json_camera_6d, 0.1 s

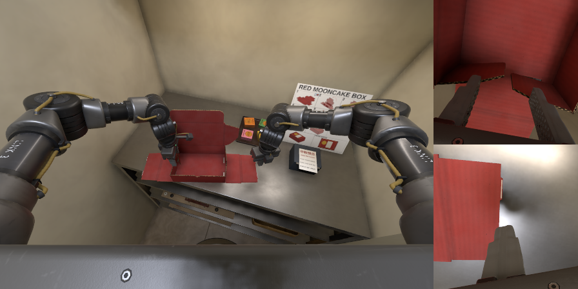R 202 86 781, 0 57 82, 97 -21 14, 0. L -191 60 771, 1 58 82, -2 82 -58, 58. Base. Head 0 54. Camera 1592, 0 -58 -81
{"right": {"position": [0.202, 0.086, 0.781], "rotation": [-0.248, -0.798, 0.550, 0.969, -0.206, 0.138], "gripper": 0.000}, "left": {"position": [-0.191, 0.060, 0.771], "rotation": [1.000, 0.017, -0.019, -0.024, 0.817, -0.576], "gripper": 0.058}, "base": [0.000, 0.000, 0.000], "head": [-0.001, 0.950]}

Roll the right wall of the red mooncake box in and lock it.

{"right": {"position": [0.209, 0.095, 0.801], "rotation": [-0.202, -0.815, 0.544, 0.979, -0.170, 0.109], "gripper": 0.001}, "left": {"position": [-0.194, 0.068, 0.782], "rotation": [1.000, 0.016, -0.015, -0.022, 0.810, -0.586], "gripper": 0.060}, "base": [0.000, 0.000, 0.000], "head": [0.002, 0.949]}
